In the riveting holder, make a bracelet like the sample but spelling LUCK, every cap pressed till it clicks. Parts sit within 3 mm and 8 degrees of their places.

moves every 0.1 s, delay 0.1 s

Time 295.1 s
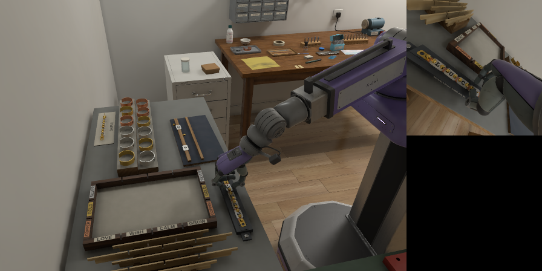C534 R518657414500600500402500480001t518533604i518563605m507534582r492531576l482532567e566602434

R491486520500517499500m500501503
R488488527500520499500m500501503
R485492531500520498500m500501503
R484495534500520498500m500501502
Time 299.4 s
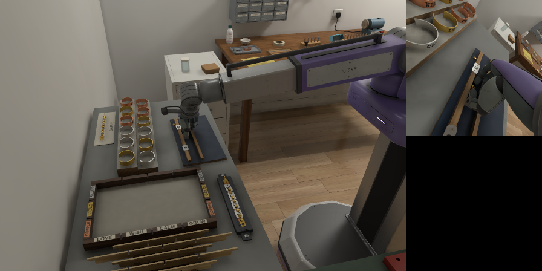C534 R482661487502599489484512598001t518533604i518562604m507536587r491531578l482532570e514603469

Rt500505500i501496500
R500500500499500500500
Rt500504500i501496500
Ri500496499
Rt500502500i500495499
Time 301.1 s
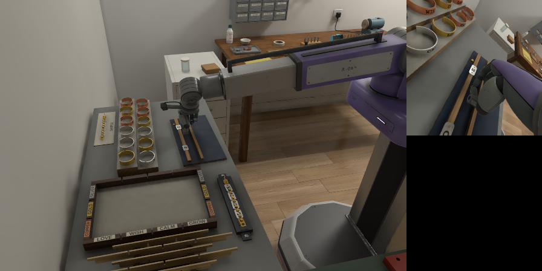C534 R482657487502599488484512598000t518538604i520555602m507532577r492529569l483531561e514600469

Rm500500498r500500498
hold
R501497499501496500500
R502494496501489500500
R506491490501483501500i500498499m500501501r500501499l501500502
R509489484501480501500
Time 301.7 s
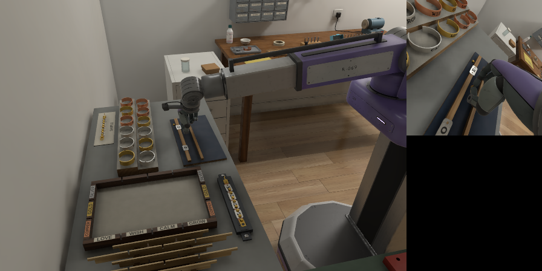C534 R482656486503599489475511596000t518538604i520555602m507533575r492529568l483531560e515599468

R513490478501480501500t499503498m500501502r500501500
R515492472501480501500l500501502
R517495468501480501500
R518497466501480501500m500500501r499500500
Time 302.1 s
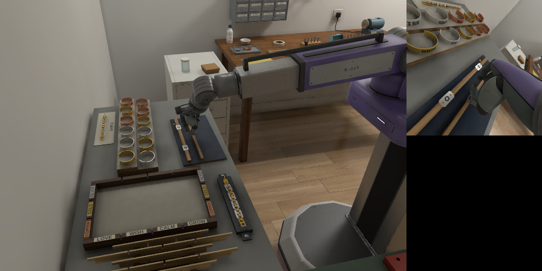C534 R487652477505600492450509586000t517538604i519555603m507534577r492530569l483531562e525596464

R519499466501480501500l501500502
R519499465501480501500
R519499465501481501500
R519499465500481501500
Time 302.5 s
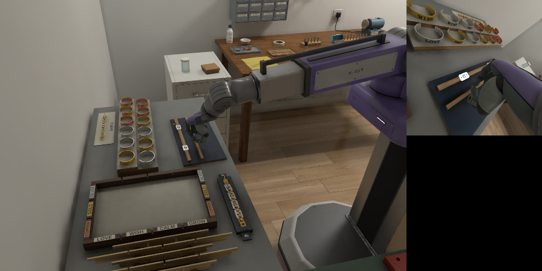C534 R494652463505600496428507569000t517538604i519555603m507533577r492530570l483531563e537596455

R519499466500480501500
R519499466500480501500
R519500465500480501500
R519500466500481501500
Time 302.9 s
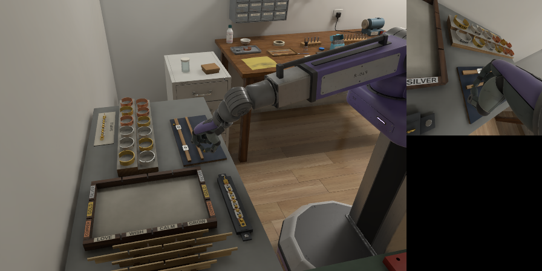C534 R501652449505600498412505548000t517538604i519555603m507533577r492530570l483531563e548596448

R519499466500480502500
R519499465500480502500
R519500466499480501500
R518501466499480501500
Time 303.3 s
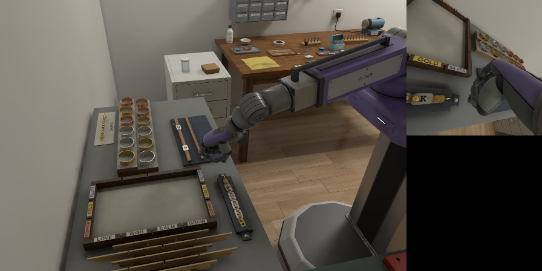C534 R509652435503600500403503523000t517538604i519555603m507533577r492530570l483531563e557597443

R517502468499480501500
R516503471500481502500
R513505477499481502500
R510507483499481501500
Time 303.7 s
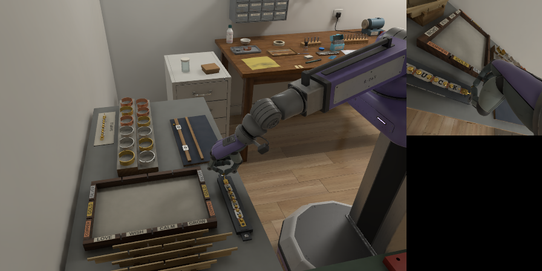C534 R515653422501600501400501496000t517538604i519555603m507533577r492530570l483531563e564598438

R506507491499485500500
R503505496499492500500
R501503499
hold
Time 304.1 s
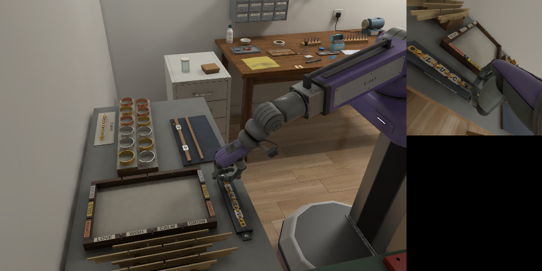C534 R517656418500600500402500479000t517538604i519555603m507533577r492530570l483531563e566600438

hold
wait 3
R500499502
hold
hold
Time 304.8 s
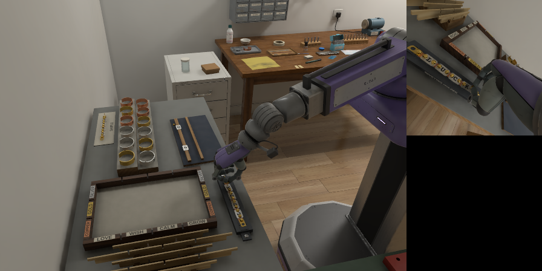C534 R517656419500600500402500480000t517538604i519555603m507533577r492530570l483531563e566601439

hold
R500502501
R500505500
R501506500
R501505501
